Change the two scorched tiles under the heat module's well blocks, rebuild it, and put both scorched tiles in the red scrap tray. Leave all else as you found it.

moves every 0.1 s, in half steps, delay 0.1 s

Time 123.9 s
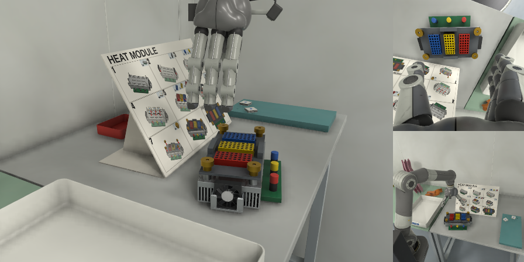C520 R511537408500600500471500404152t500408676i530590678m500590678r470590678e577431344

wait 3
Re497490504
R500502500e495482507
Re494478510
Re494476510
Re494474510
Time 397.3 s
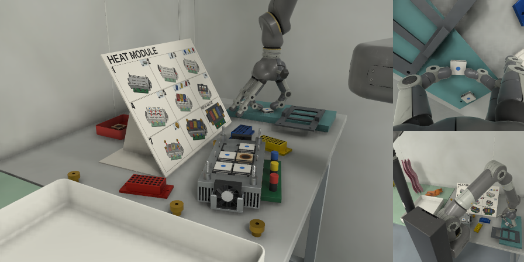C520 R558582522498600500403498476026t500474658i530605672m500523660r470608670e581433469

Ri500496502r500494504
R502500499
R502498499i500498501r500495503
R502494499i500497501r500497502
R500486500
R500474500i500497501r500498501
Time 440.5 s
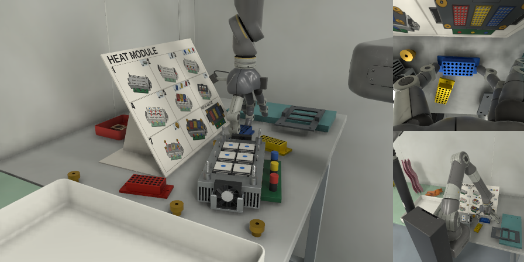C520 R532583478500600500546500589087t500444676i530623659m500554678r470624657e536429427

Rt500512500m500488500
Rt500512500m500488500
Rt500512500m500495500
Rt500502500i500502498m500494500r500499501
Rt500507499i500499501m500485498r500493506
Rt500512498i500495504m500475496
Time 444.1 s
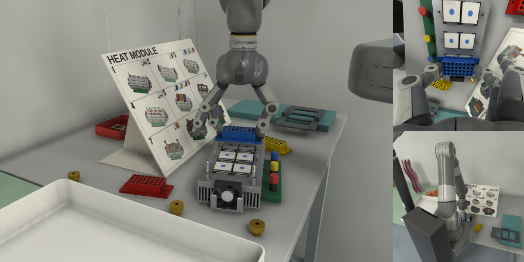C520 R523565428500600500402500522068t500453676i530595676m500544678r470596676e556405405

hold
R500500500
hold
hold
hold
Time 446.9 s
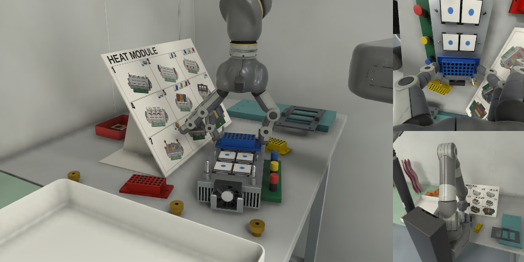C520 R523569428500600500403500523087t500444676i530621660m500554678r470624657e553408407

Ri500505496
R500498500
R500482500
R498464496
R493458477
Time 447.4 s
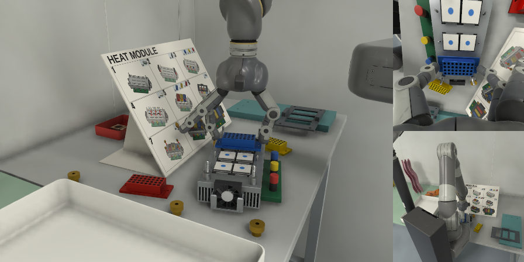C520 R523566428499600500403499523087t500444676i530624657m500554678r470625657e556405405

R482466455
R470482432
R461494414
R452500410
R442500417
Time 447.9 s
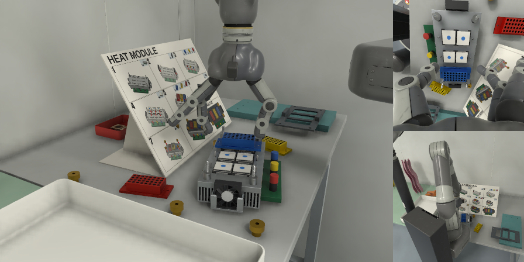C520 R516560411500600500403500523087t500444676i530625657m500554678r470625657e557403391

R430500432
R418500448e464524460
R408500473
R402502498
R403506516
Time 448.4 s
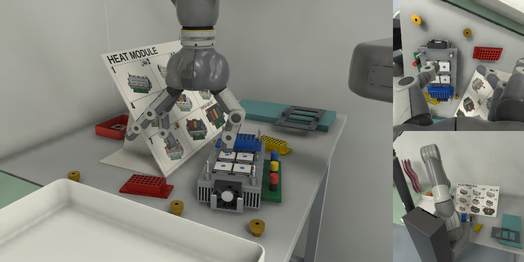C520 R494560397500600501403500523087t500444676i530625657m500554678r470625657e547411383

R406514523
R421538522
R441560516
R469562509
R488550504
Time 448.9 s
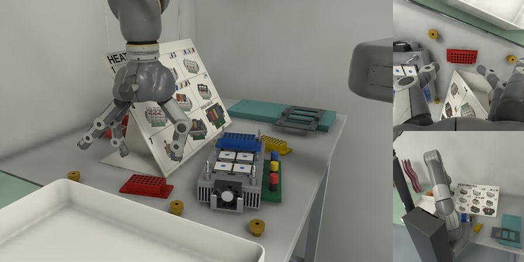C520 R473570401501600500403501523087t500444676i530625657m500554678r470625657e532425385

R501526502
R501508502
hold
R502500499500500500500
hold
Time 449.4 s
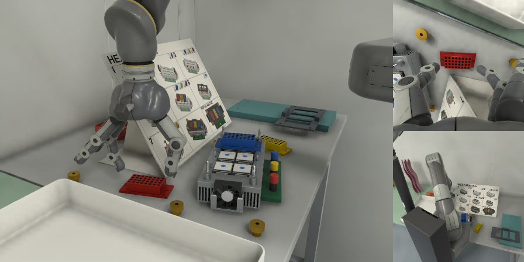C520 R473575402500600500403500523087t500444676i530625657m500554678r470625657e530427386

hold
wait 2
R500518500
R500536500
R500540500
R500528500
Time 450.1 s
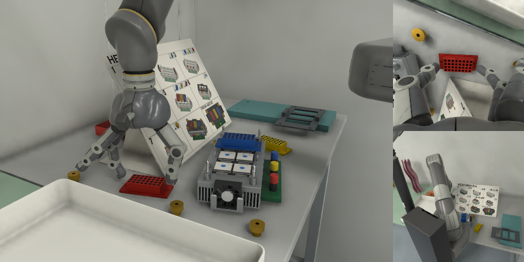C520 R473581402500600500403500523087t500444676i530625657m500554678r470625657e527431386

R501514502
hold
hold
hold
Rt500508500m500492500
Rt500512500m500488500
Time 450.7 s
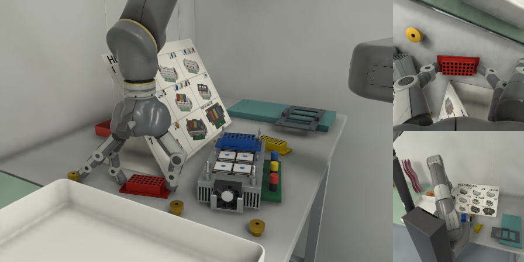C520 R473583402500600500403500523085t500445676i530625657m500553678r470625657e526432386

Rt500512500m500488500
Rt500499500m500499500
Rt500502499i500498502m500494499r500497503
Rt500503500i500495504m500493499r500493506
R500496500t500508499i500494505m500488498
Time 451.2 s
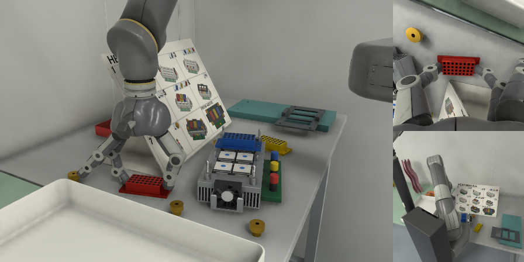C520 R473583402500600500403500523071t500451676i530623659m500545678r470622659e526432386

R502486499t500509499i500494505m500487498r500494505
R500478500t500510499i500492506m500486498r500493505
R500474500t500511499i500492506m500485498r500493505
R500478500t500512499i500493505m500484498r500494505
R500488500t500513498i500494504m500482497r500493505
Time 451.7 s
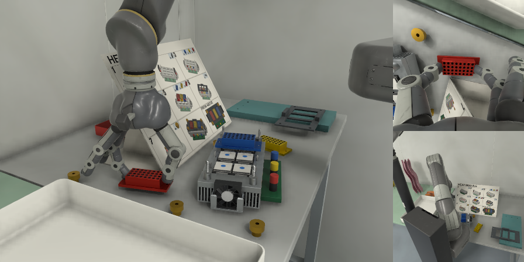C520 R473578402500600500403500523069t500453676i530612667m500545678r470612667e529429386

Ri500494504m500480497
Rt500513498i500494503m500479496r500498501
Rt500514498i500495503m500478496r500498501
R502486499t500515498i500495503m500477496r500497502
R503466501i500493504m500476495r500495503
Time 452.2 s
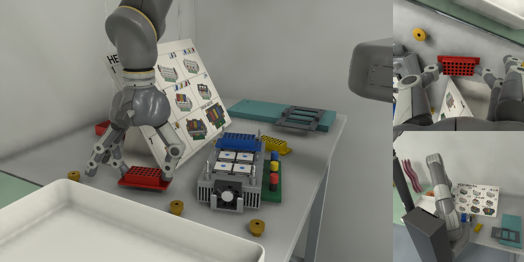C520 R473577402500600500403500523068t500453676i530604672m500545678r470607671e529428386

R512442501
R526422498e550446488
R544420498i500497501r500497501
R566434498
R585454500i500498501r500497502
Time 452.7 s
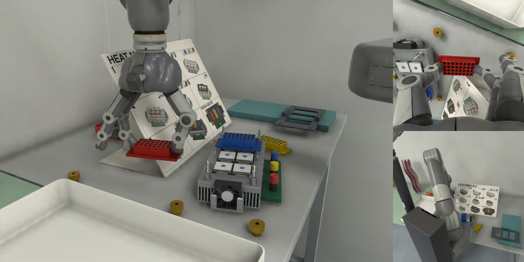C520 R482559401499600500403499523068t500453676i530597675m500544678r470601674e543414385

R594474500i500498501r500495502
R599488497
R601496496r500498501
R596508499r500498501
R587524499
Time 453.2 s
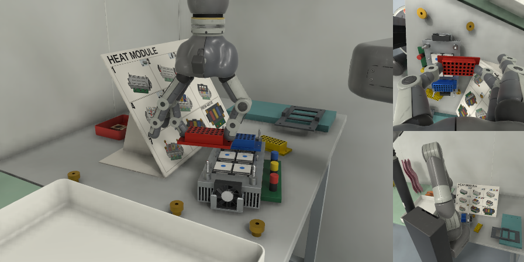C520 R509556401499600500403499523068t500453676i530595676m500544678r470597676e559403387

R562538498
R529544499
R509534500
R503516501
hold
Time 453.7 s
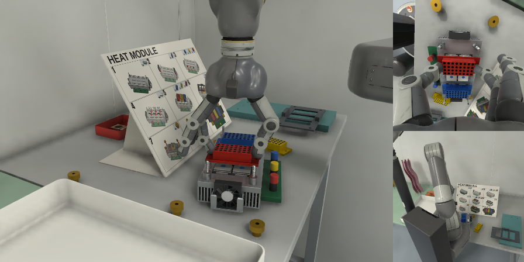C520 R517565401500600500403500523068t500453676i530595676m500544678r470595676e554405389

hold
hold
hold
hold
hold
R500510500
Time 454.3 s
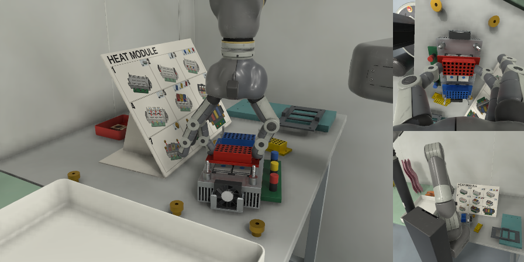C520 R518565401500600500403500523068t500453676i530595676m500544678r470595676e554405389

R500518500
R500518500
R500514500
hold
hold
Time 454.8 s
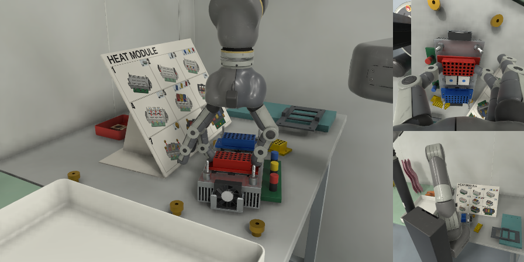C520 R517569401500600500403500523068t500453676i530595676m500544678r470595676e551408390

hold
R500502500t500512498m500482497
Rt500504500m500494500
Rt500499500m500501500
Rt500498500m500502500
Rt500497500m500503500
Rt500496500m500504500
Rt500492500i500514492m500509500r500514492
Ri500517491m500510500r500520488
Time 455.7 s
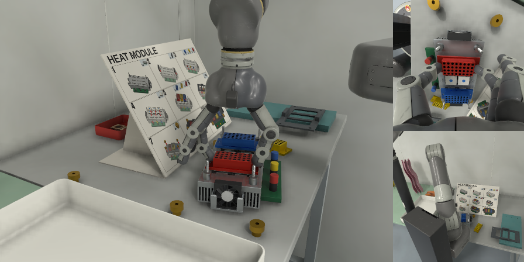C520 R517569401500600500403500523075t500449676i530595676m500547678r470595676e551408390

Rt500496500i500517490m500510500r500521487
Ri500516489m500505501r500515489
Ri500512491m500500501r500511492
Ri500510492m500497501r500508494
Rm500497500
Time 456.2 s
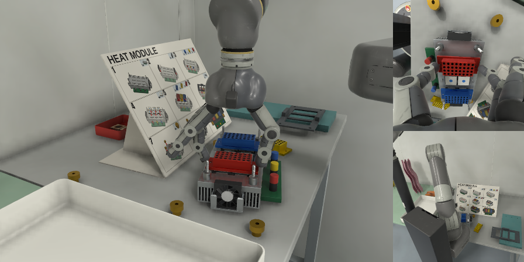C520 R517569401500600500403500523090t500443676i530621661m500557678r470622660e550408390

Ri500503497
hold
hold
Ri500503497
R500498500
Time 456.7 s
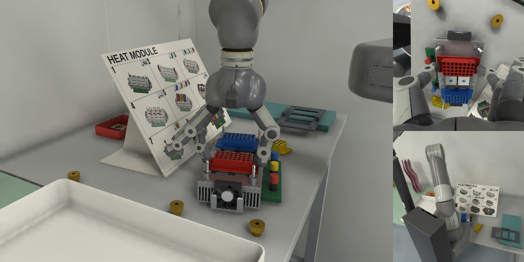C520 R517569401500600500403500523087t500444676i530622660m500554678r470624657e550408390

Rr500500499
hold
Ri500504496r500501499
Rr500505496
Rr500505496
